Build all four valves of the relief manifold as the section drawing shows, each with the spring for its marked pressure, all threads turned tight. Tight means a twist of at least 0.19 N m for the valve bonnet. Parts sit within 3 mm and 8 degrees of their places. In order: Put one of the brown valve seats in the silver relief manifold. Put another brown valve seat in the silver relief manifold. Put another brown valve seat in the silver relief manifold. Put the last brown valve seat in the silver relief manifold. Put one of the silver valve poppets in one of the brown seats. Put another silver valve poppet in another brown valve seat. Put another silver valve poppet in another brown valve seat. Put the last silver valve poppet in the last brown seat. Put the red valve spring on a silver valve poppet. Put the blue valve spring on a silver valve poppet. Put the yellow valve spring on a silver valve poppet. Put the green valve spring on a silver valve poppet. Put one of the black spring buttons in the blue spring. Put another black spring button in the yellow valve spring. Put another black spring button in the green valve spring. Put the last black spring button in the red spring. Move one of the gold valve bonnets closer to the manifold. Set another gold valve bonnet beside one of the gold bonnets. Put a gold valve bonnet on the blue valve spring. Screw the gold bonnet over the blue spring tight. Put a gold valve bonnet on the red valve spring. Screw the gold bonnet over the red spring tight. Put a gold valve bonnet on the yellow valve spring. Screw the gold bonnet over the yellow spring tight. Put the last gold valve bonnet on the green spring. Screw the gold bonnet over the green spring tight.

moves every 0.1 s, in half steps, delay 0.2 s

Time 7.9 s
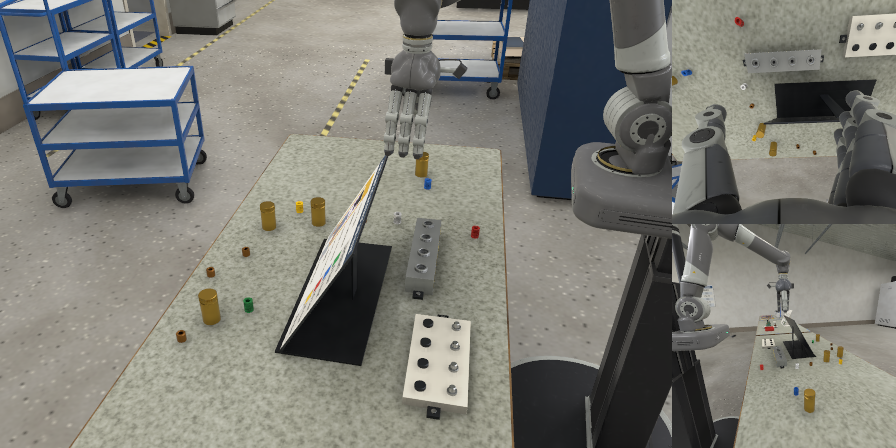C533 R537629548500600500469500405152t500408676i530590678m500590678r470590678e632531551

hold
Ri500503499r500503499
Ri500513494r500513494
Ri500520490r500520490
Ri500528482r500528482
Ri500522485r500522485
Ri500515489r500515489
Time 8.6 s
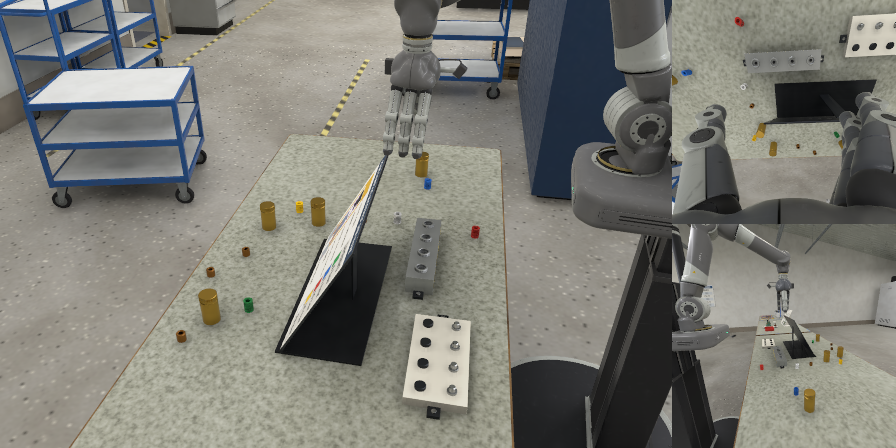C533 R537629548500600500469500405152t500408676i530605672m500590678r470605672e632531551

Ri500508494r500508494
hold
Rt500501500m500499500
R498502503t500509500m500491500
R494506510t500512500m500488500
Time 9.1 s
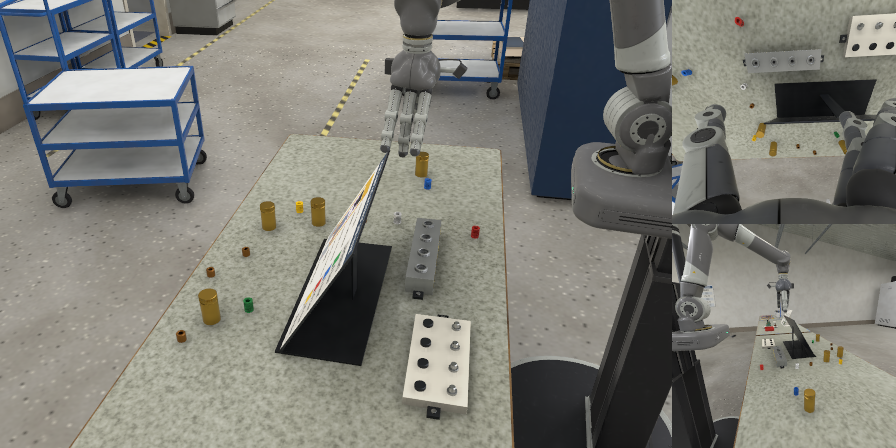C533 R537629548500600500469500405152t500407676i530624658m500590678r470624658e632531551

R486512520500506500500t500511500m500489500
R478520529500514500500t500509499m500490499
R476524532500520500500t500508499m500489499
R478526533500524500500t500507500m500489500
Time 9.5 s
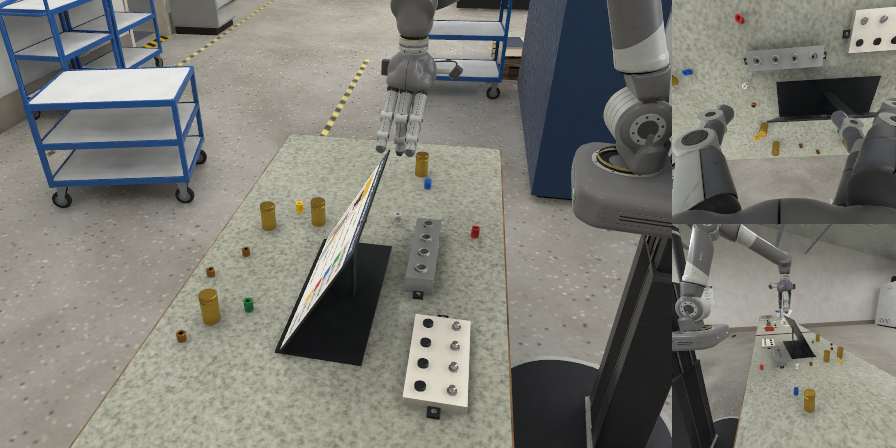C533 R535631551500600500466500406135t500419676i530624658m500578679r470624658e630532552

R479526532500528500500t500507500m500488500
R480526530499528502500t500507500m500488500
R483526529499528502500t500507500m500488500
R484526528502526501500t500508500m500488500
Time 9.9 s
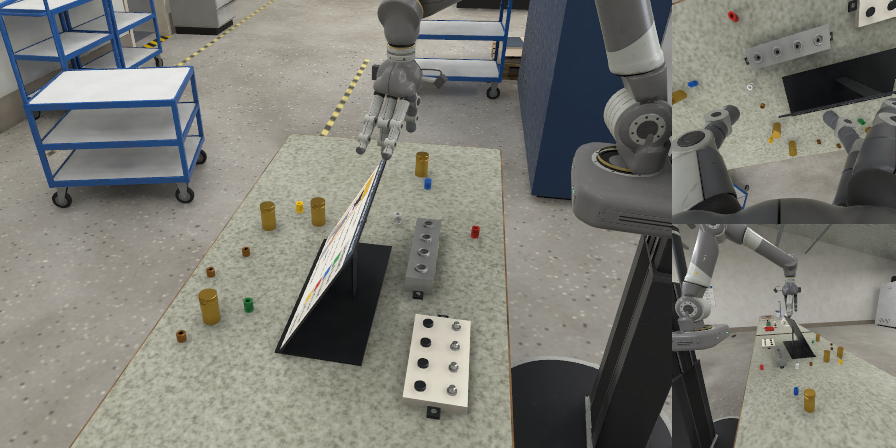C533 R530637559501600500448500415113t500427676i530624658m500564678r470624658e623535554

R486528524502526501500t500508500m500488500
R487528522500526500500t500509500m500488500
R489528523500528500500t500510500m500488500
R490528522500528500500t500510500m500488500
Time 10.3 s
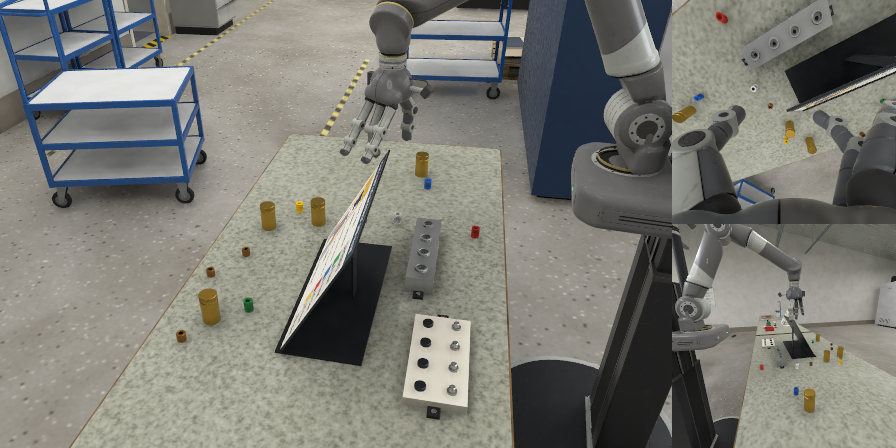C533 R527642564500600500433500426094t500434676i530624658m500551678r470624658e618537555

R489528519501526503500t500510500m500488500
R489528519501526503500t500509500m500488500
R492528518500528500500t500511500m500489500
R491528520500526500500t500511500m500495500
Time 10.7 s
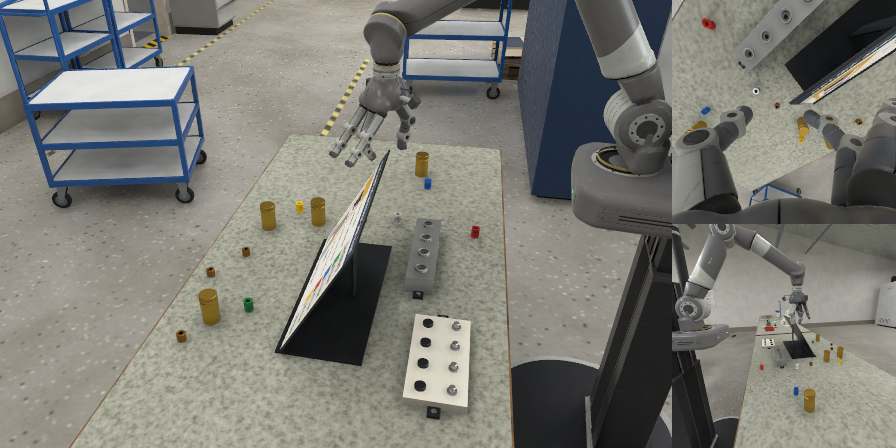C533 R524648569500600500419500441070t500445676i530624658m500537678r470624658e613539556

R491530520500526500500t500512500m500495500
R492530518500528500500t500512500
R492528518502528501500t500513499m500498500
R492528518502526501500t500509500
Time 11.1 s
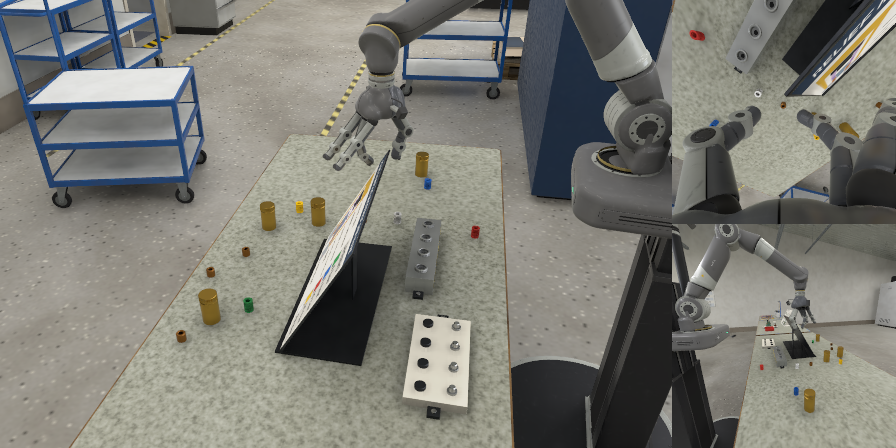C533 R521656573501600500407501463047t500458676i530624658m500528678r470624658e609542557

R490530517499526502500t500507498i500499500m500490497r500499500
R492532518499526502500t500504500i500501499m500499500r500501499
R491530520500526500500t500505499i500501499m500495499r500501499
R492530518500528500500t500510498i500500499m500490497r500500499
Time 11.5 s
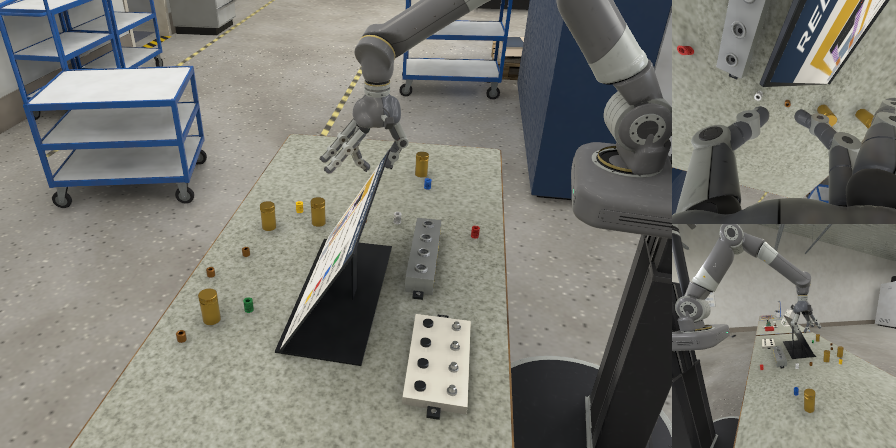C533 R519663577500600500401500483031t500468676i530622660m500522677r470622660e604545558

R491532520502528501500t500501500i500503497m500501500r500503497
R491534520502526501500t500500501i500505496m500506502r500505496
R489532519499526502500i500503497r500503497
R490534522499528502500i500505496m500506501r500505496
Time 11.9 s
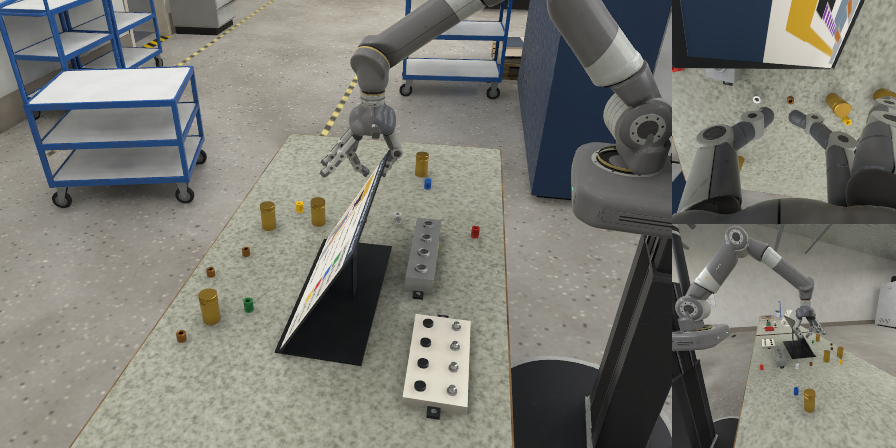C533 R518669581501600500400501502019t500474675i530619662m500516675r470619662e599549559

R489536523500528500500
R490538522500526500500
R490540522502526501500
R489540523502526501500
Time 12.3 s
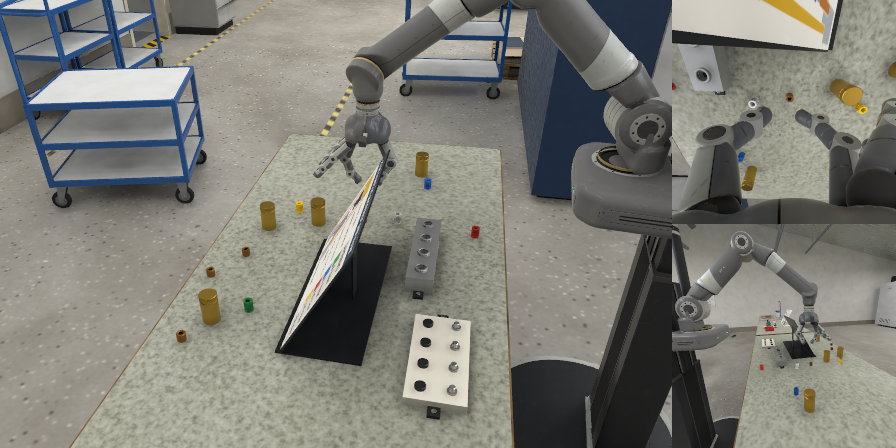C533 R515678586501600500403501526031t500472676i530624657m500526678r470624657e593554560

R490544522499526502500
R489550523499528502500
R490552522502526501500
R493550517502520501500
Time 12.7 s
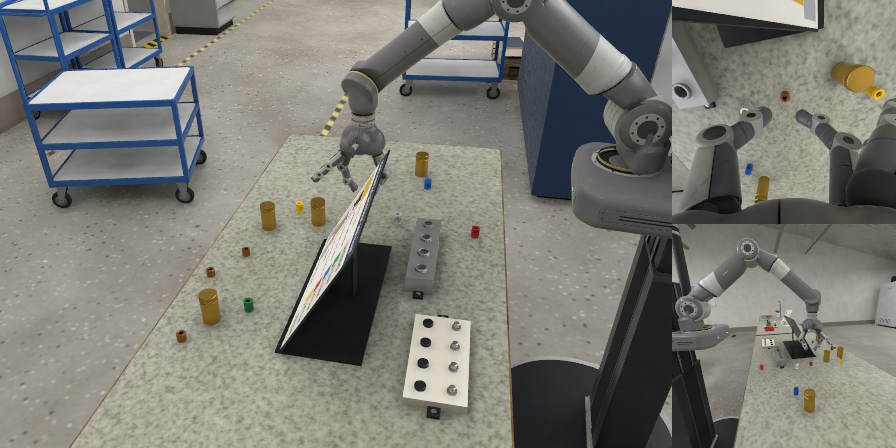C533 R512687591501600499411501545031t500472676i530625657m500526678r470625657e588560561

R494542510501514503500
R498530508501510503500
R500520504
R499514502
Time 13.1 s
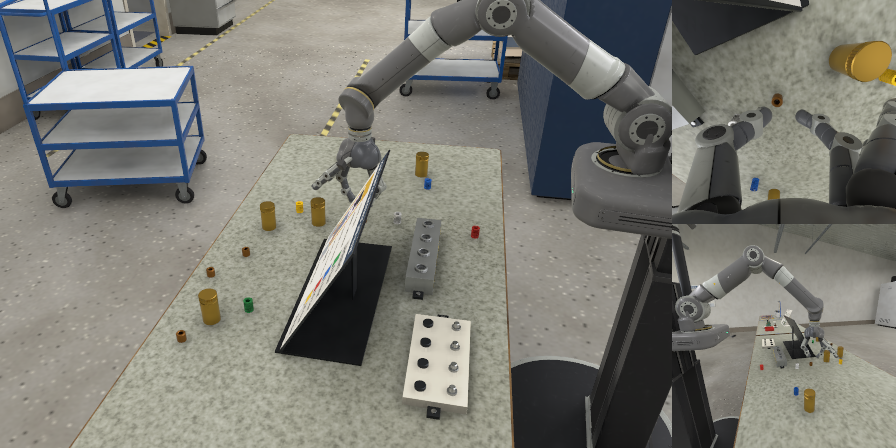C533 R510698595500600500418500558031t500472676i530625657m500526678r470625657e582567563

R500510500500500500500
R500506500
R500504500
hold
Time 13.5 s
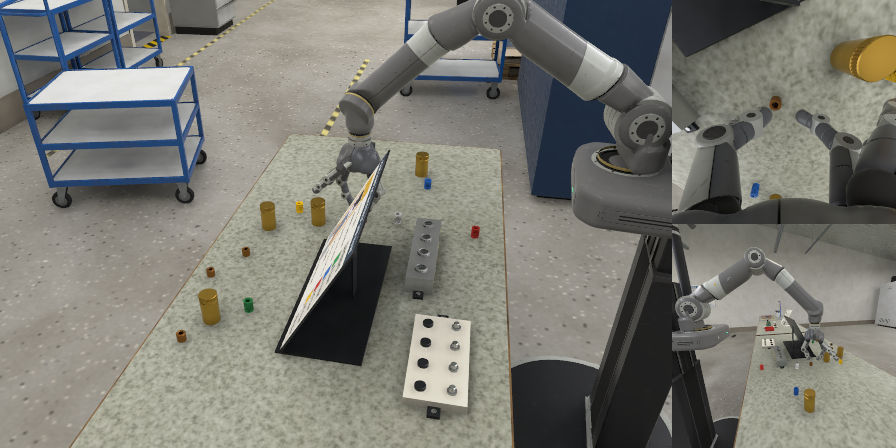C533 R510701595500600500419500559031t500472676i530625657m500526678r470625657e580569563

hold
R500498500
R495494492500502500500
R487488483500504500500
R480478474500506500500
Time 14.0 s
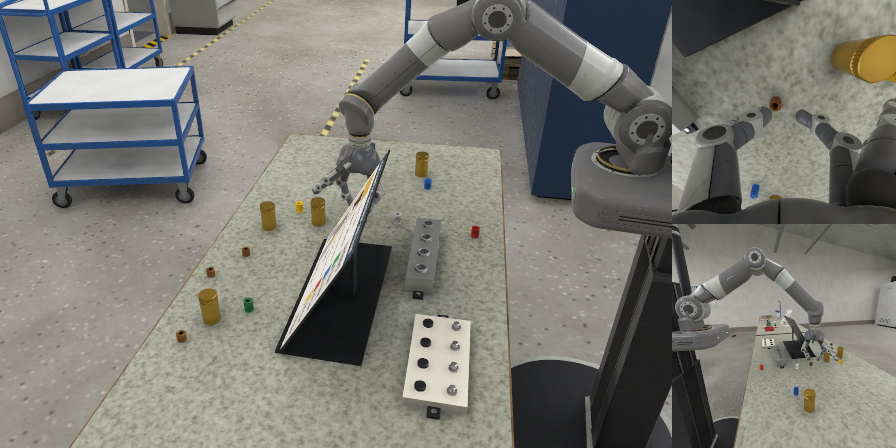C533 R510701595500600500419500559031t500472676i530625657m500526678r470625657e580570563

R479470473500508500500
R489466487500508500500
R503468502
R515484518
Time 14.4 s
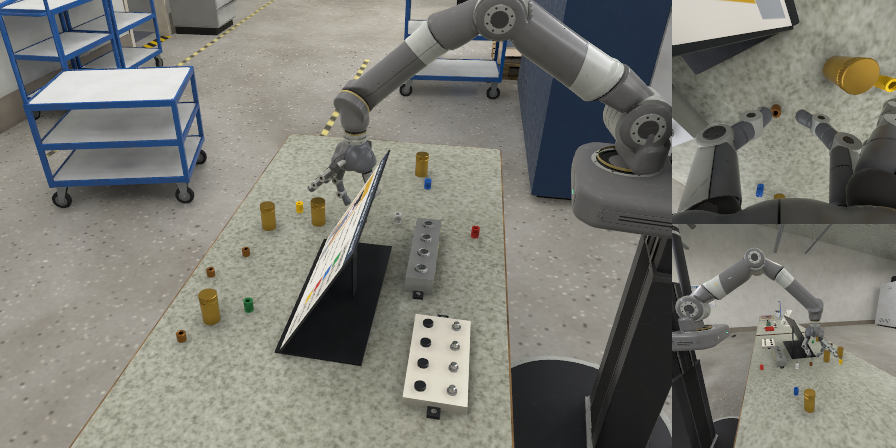C533 R507697591500600500421500562031t500472676i530625657m500526678r470625657e580569560

R521504527500496500500
R517526522498492499500
R510536515500492500500
R505534508500494500500
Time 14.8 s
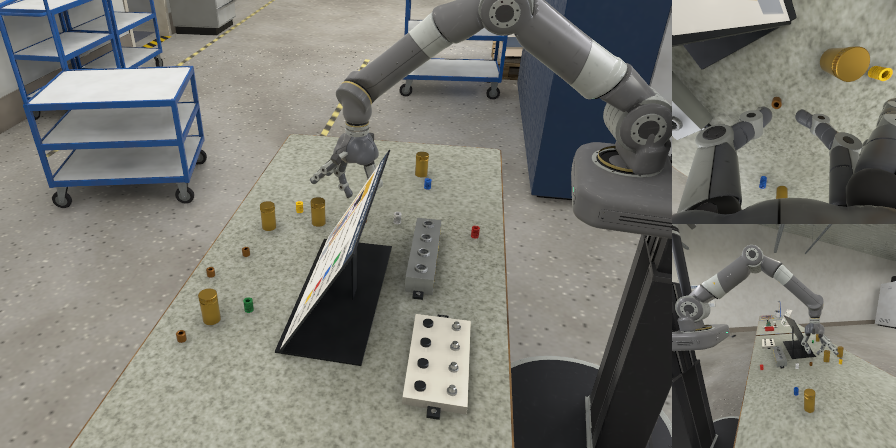C533 R508693592500600500423500564031t500472676i530625657m500526678r470625657e583566561

R503522502500496500500
R502512501
R500508500
hold
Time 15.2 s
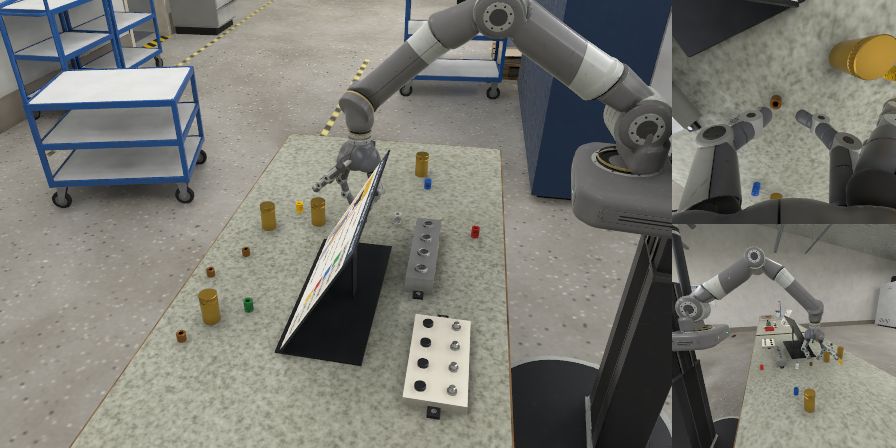C533 R510700595500600500419500559031t500472676i530625657m500526678r470625657e581569563

hold
hold
R495494492
R487490483500502500500
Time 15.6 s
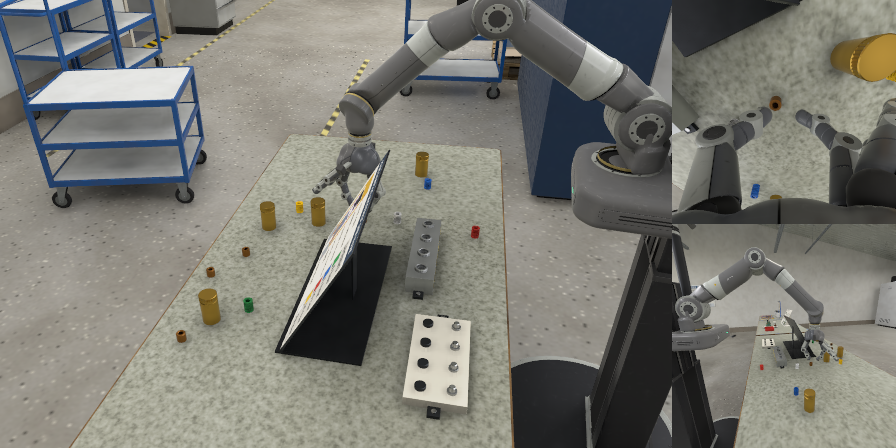C533 R510701595500600500419500559031t500472676i530625657m500526678r470625657e580570563

R479478473500506500500
R478470471500508500500
R488464486
R502468504500502500500
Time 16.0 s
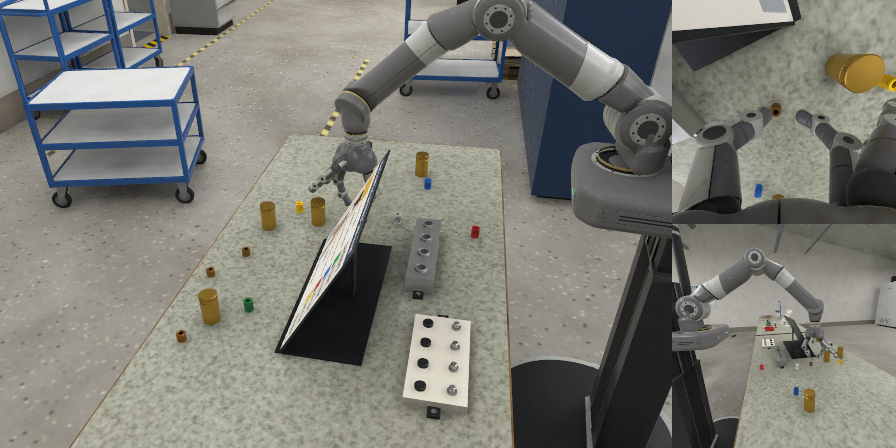C533 R507697591500600500421500562031t500472676i530625657m500526678r470625657e580569561

R515484518500500500500
R521506527500498500500
R519526523500494500500
R511536516500492500500
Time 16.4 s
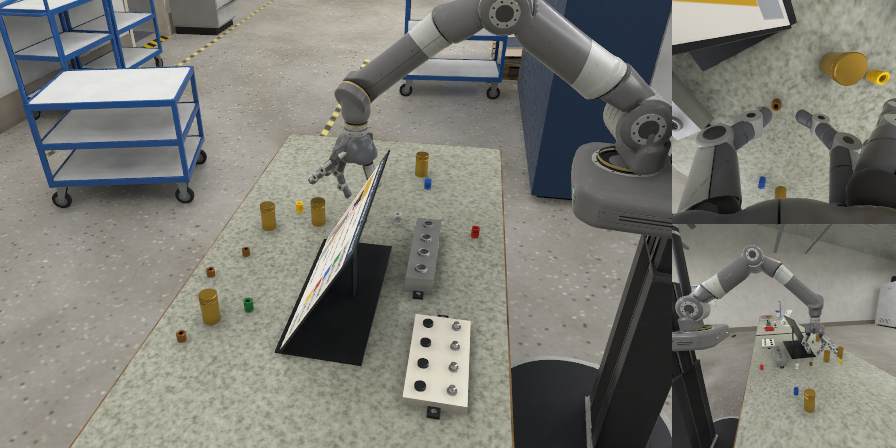C533 R508692592500600500422500562031t500472676i530625657m500526678r470625657e582566560

R505534508
R502524504500498500500
R502512501500498500500
R502508501
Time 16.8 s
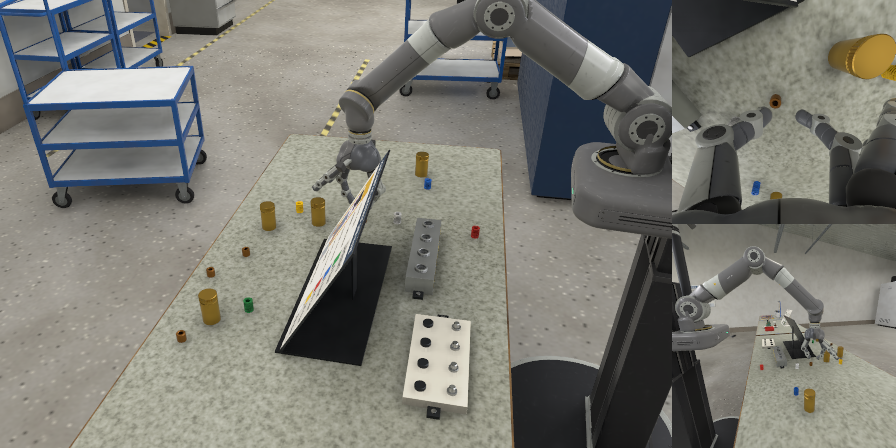C533 R510699595500600500419500559031t500472676i530625657m500526678r470625657e581569563

R500504500
hold
hold
hold
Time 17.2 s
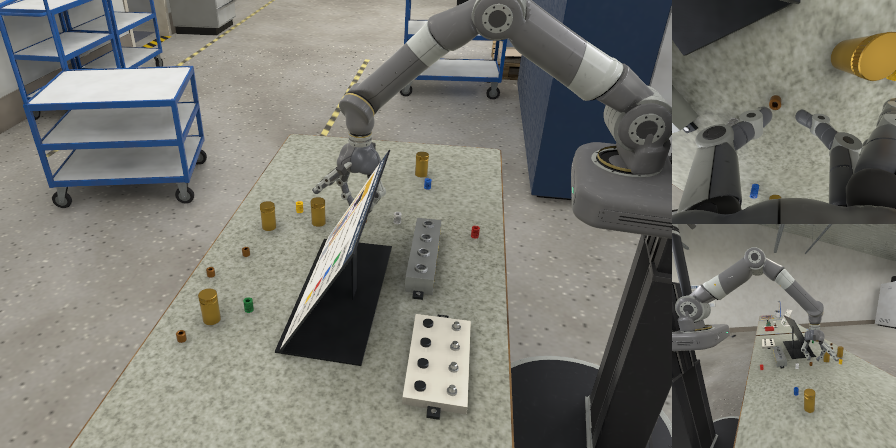C533 R510701595500600500419500559031t500472676i530625657m500526678r470625657e580570564

R503496511
R506490522
R508480533
R509470536
R505464519
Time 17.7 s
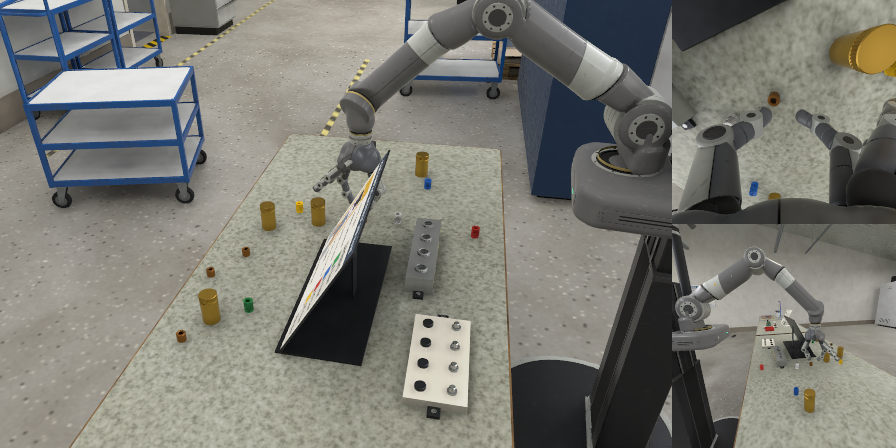C533 R511700598500600500419500559031t500472676i530625657m500526678r470625657e581569565

R498466496
R494484475
R492504467
R493524473e486512480
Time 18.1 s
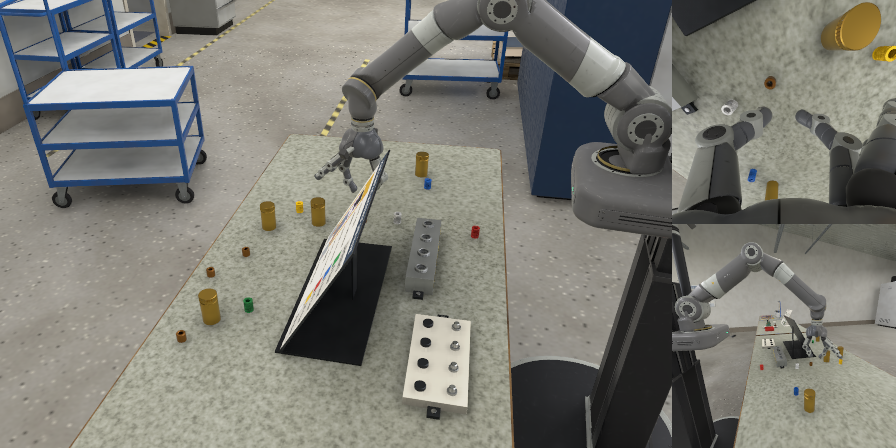C533 R512694602499600500419500559031t500472676i530625657m500526678r470625657e584566566

R497536482
R499534490
R499522495500500500500
R499512497
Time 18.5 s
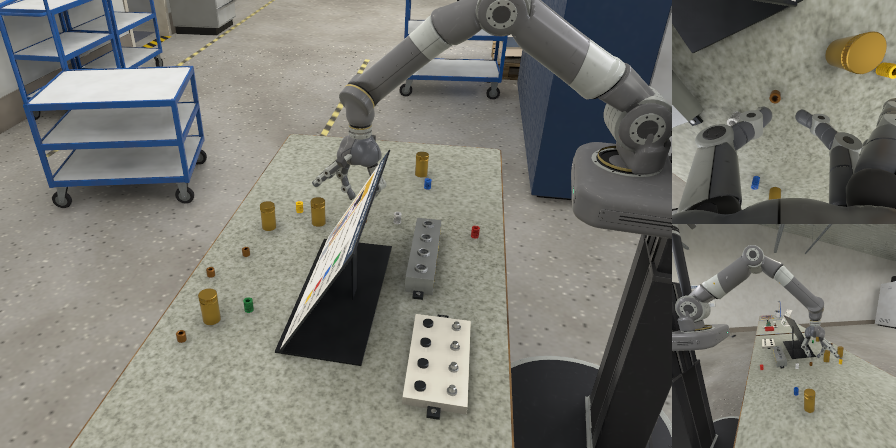C533 R510697596500600500419500559031t500472676i530625657m500526678r470625657e582568563

R500508500
hold
R500502500
hold
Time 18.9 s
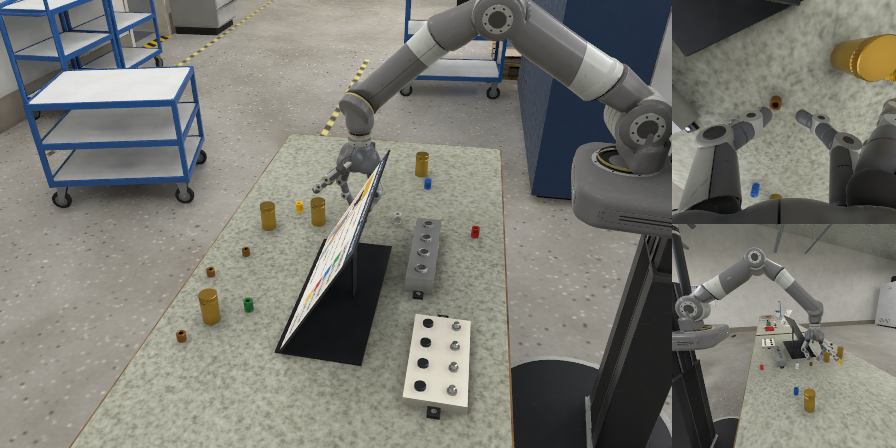C533 R510701595500600500419500559031t500472676i530625657m500526678r470625657e580570563

hold
R505502496
R510506492
R512508488
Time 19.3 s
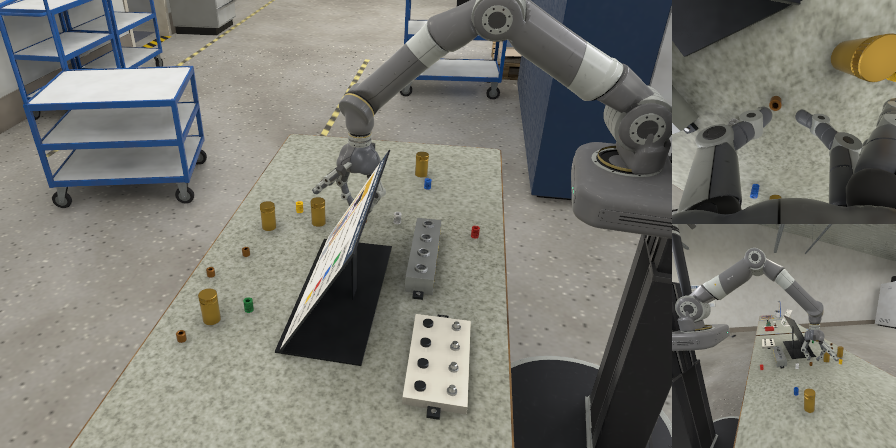C533 R510701595500600500419500559031t500472676i530625657m500526678r470625657e580570563

R512512488
R507514492
R504516498
R502516501
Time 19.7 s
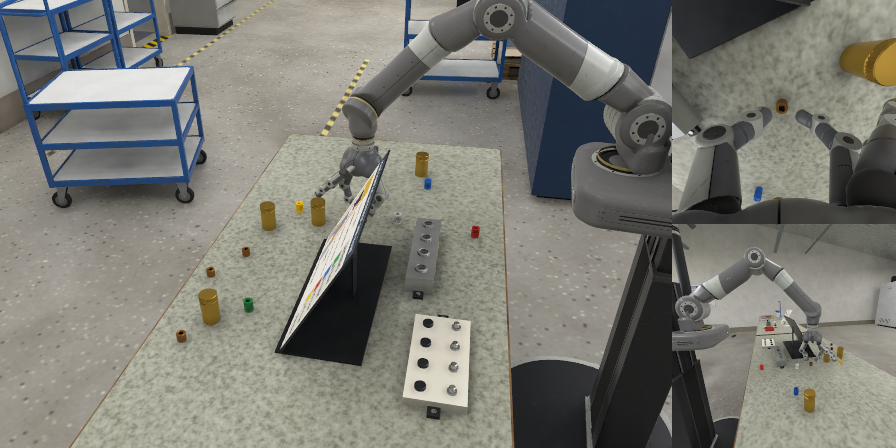C533 R512703593500600500419500559031t500472676i530625657m500526678r470625657e580569562

R500516500
R500512500
R500508500
R500506500
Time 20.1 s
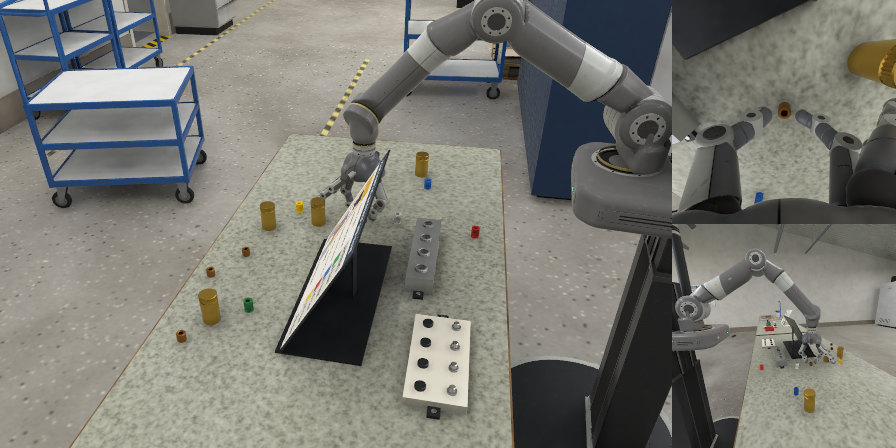C533 R513707592500600500419500559031t500472676i530625657m500526678r470625657e579571562

R500504500
hold
hold
Rt500505500m500496500
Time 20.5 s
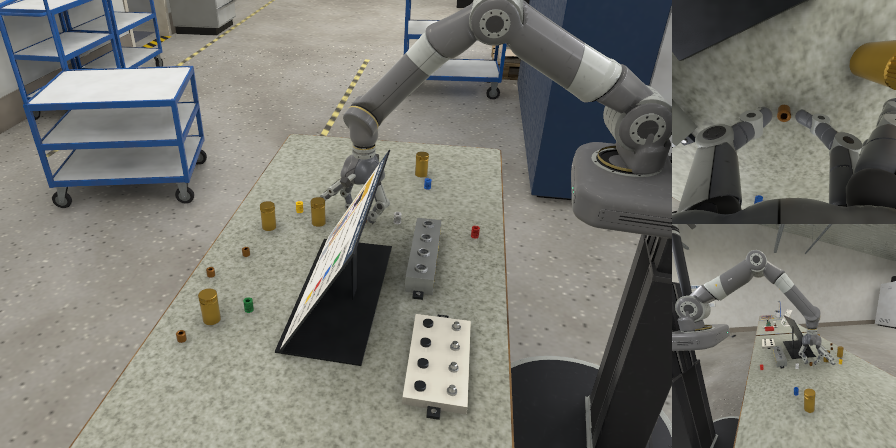C533 R513708592500600500419500559031t500472676i530625657m500526678r470625657e579572562

hold
Rt500506500m500496500
Rt500506500m500496500
Rt500505500m500496500
Rt500505500m500496500
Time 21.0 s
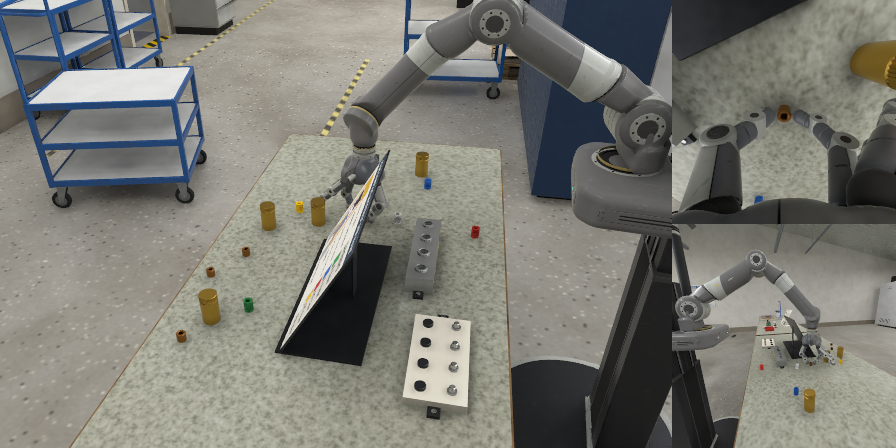C533 R513708592500600500419500559023t500476676i530625657m500522678r470625657e579572562

Rt500506500m500496500
Rt500502499m500497499
Rt500504498i500497503m500493497r500497503
R500502500t500507496i500493506m500488495r500493506
R500500500i500493506r500493506
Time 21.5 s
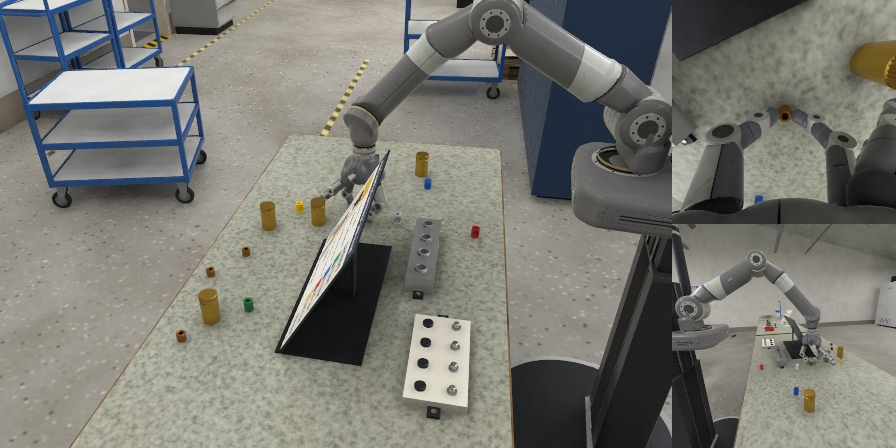C533 R513708592500600500419500559016t500481677i530625657m500520678r470625657e579572562

R502488501t500508497i500492506r500492506
R506474501i500492506m500489496r500492506
R521456503500502500500i500492506r500492506
R539440504i500492505r500492505
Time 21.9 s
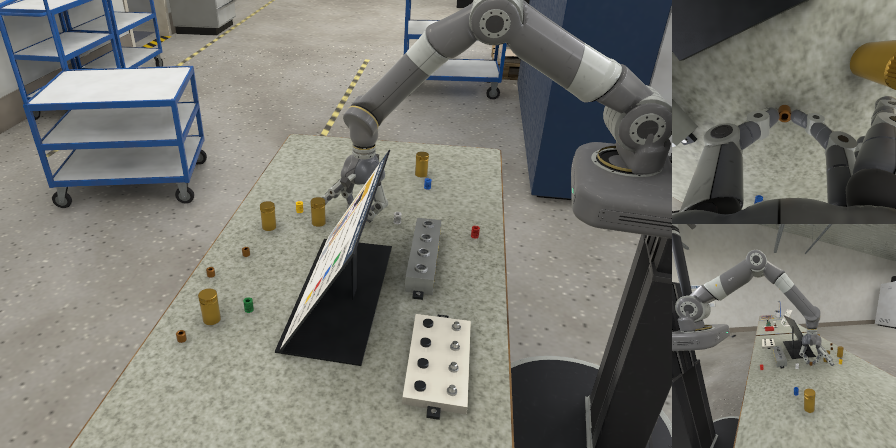C533 R513707592500600500419500559015t500481675i530618663m500519677r470618663e579571562

R562434504500504500500i500492505r500492505
R577438504i500493505r500493505
R589446499499504497500i500492505r500492505
R593456492499504497500i500495503r500495503
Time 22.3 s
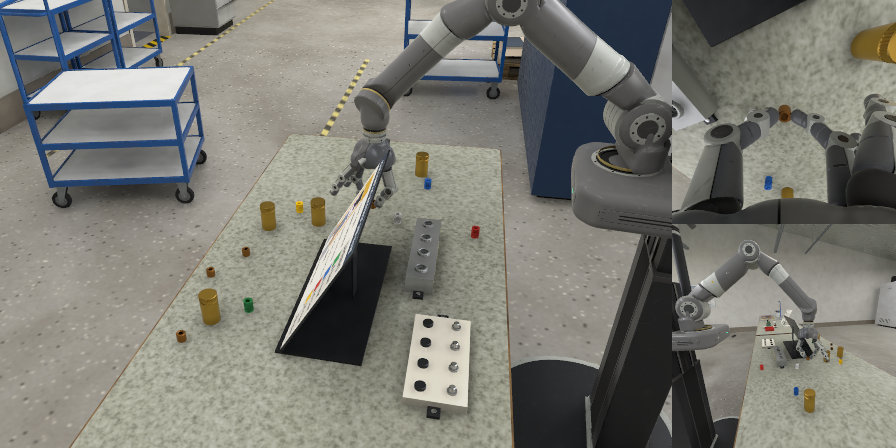C533 R521695593499600500420499560015t500481675i530607670m500519677r470607670e588560561

R590468474i500501499r500501499
R582480455i500501499r500501499
R564494435i500499500r500499500
R546506422
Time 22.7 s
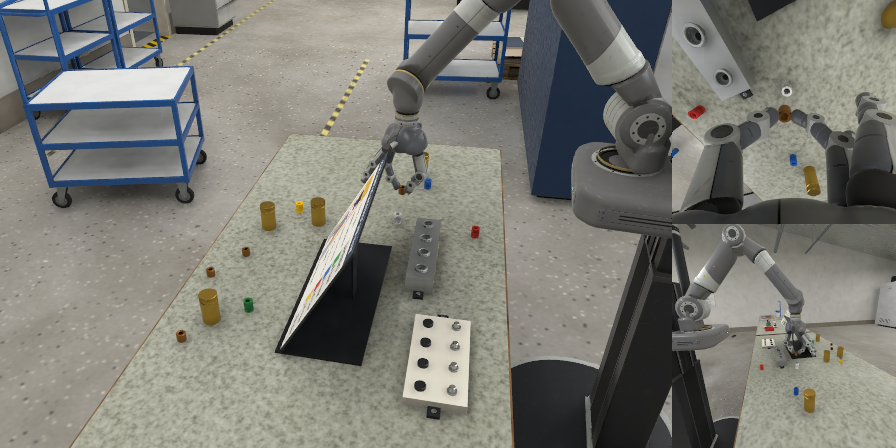C533 R541685591499600500421499562015t500481675i530601674m500519677r470601674e603546558

R528512428i500497502r500497502
R516512445i500496502r500496502
R508512463
R503510479498498499500i500499500r500499500
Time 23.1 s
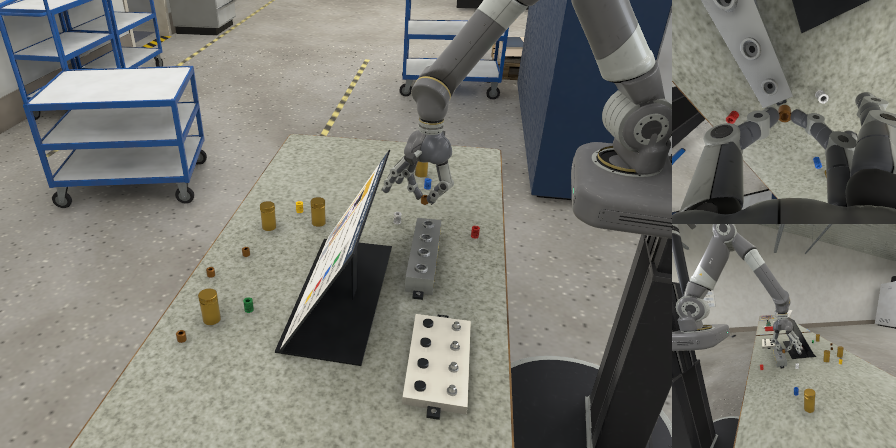C533 R552686576499600500421499562015t500481675i530601674m500519677r470601674e611540552

R503508488i500499500r500499500
R501504494
Ri500498501r500498501
R500500500
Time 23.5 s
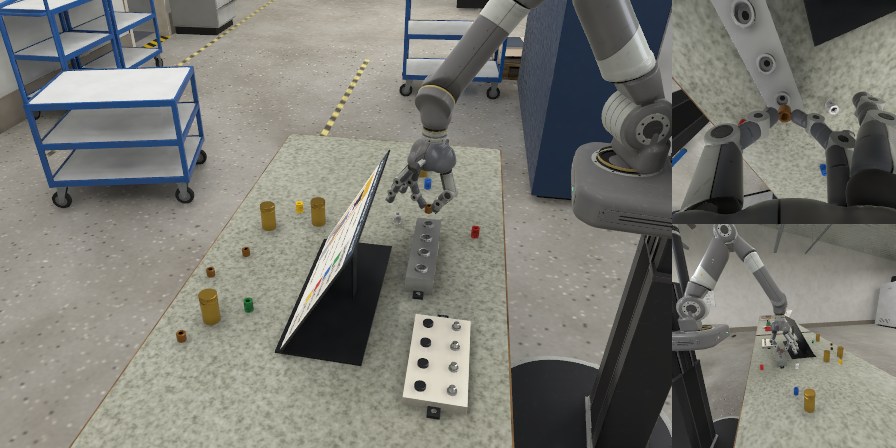C533 R553688570500600500421500561015t500481675i530598675m500519677r470598675e610541550

hold
hold
R501508498
R500516496
R500522496
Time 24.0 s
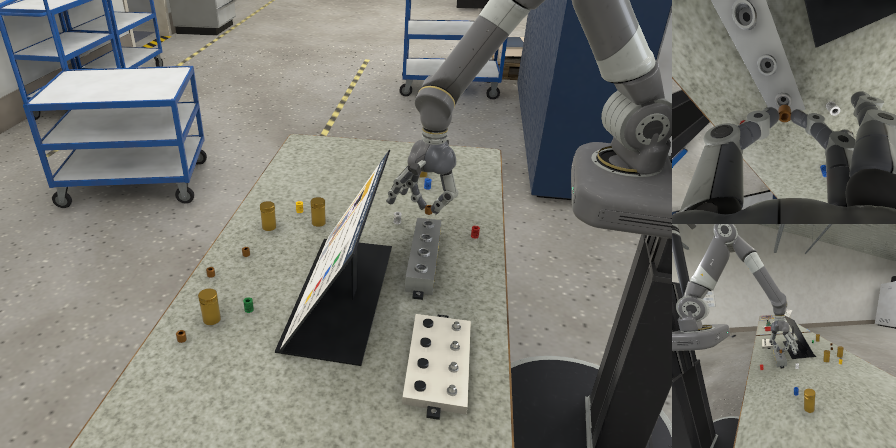C533 R553688570500600500421500561015t500481675i530596676m500519677r470596676e610541550

R502522497
R501518498
R500514500
R500512500
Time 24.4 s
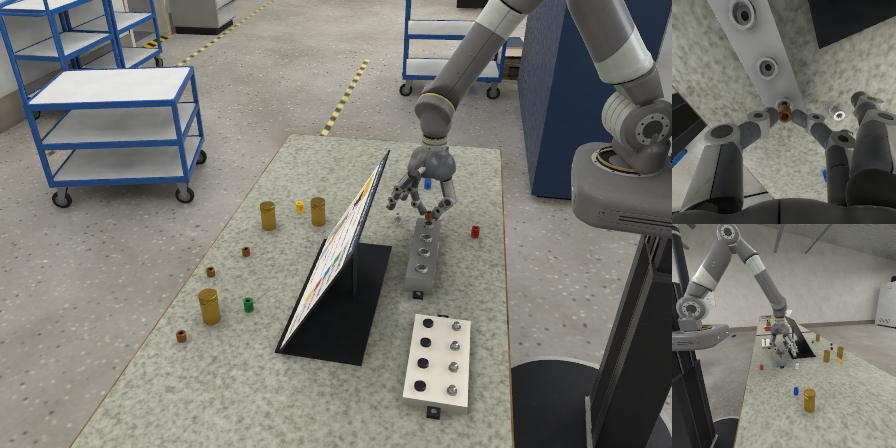C533 R554693569501600500421501561015t500481675i530596676m500519677r470596676e607543550

R500512500
R500512500
R500512500
hold
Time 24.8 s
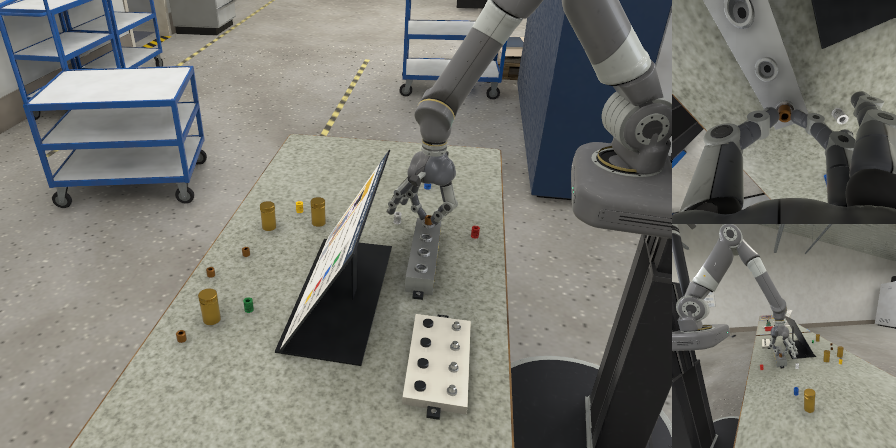C533 R554696569500600500421501561015t500481675i530596676m500519677r470596676e605544551

hold
hold
R500500500t500504499m500494498
Rt500500499m500499500
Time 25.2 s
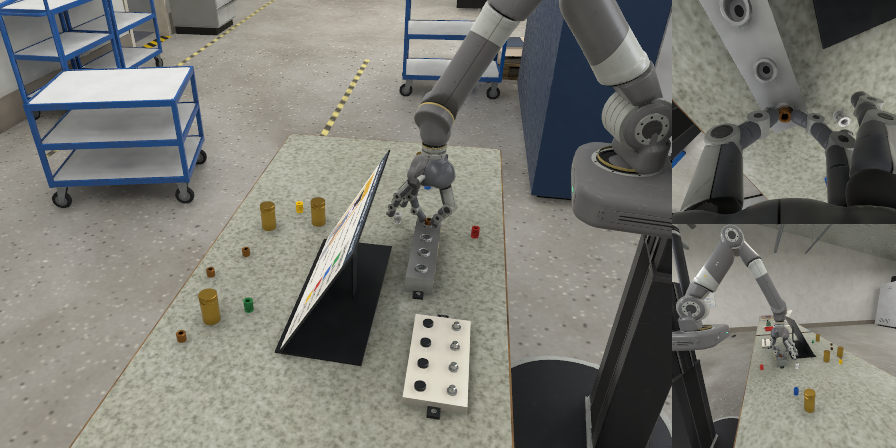C533 R554697569500600500421500561015t500481675i530596676m500519677r470596676e604545551

Rt500498500m500502500
Rt500497500m500503500
Rt500496500m500504500
Rt500493500i500508496m500505500r500508496
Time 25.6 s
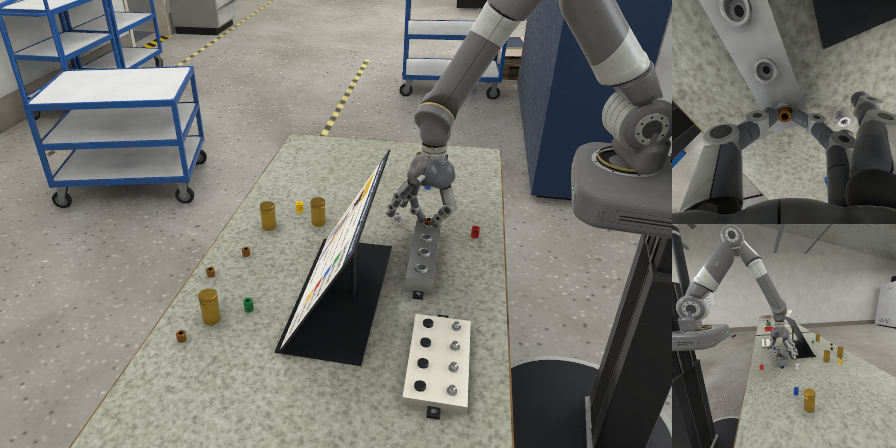C533 R554697569500600500421500561018t500480675i530596676m500521678r470596676e604545551

Ri500517490m500503500r500517490
Ri500517490m500502500r500517490
Ri500516489r500516489
Ri500514489r500514489
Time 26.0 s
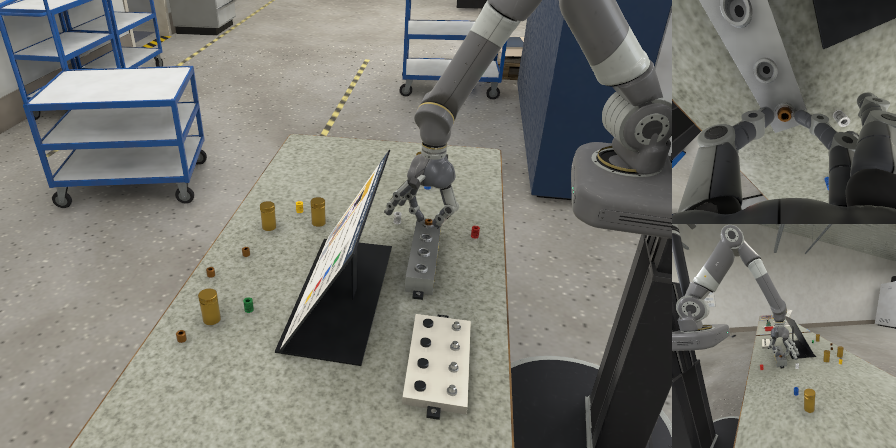C533 R554697569500600500421500561028t500474676i530606671m500525678r470606671e604545551

R500494500t500499500i500511491r500511491
R500482500
R500474504i500504497r500504497
R497474512
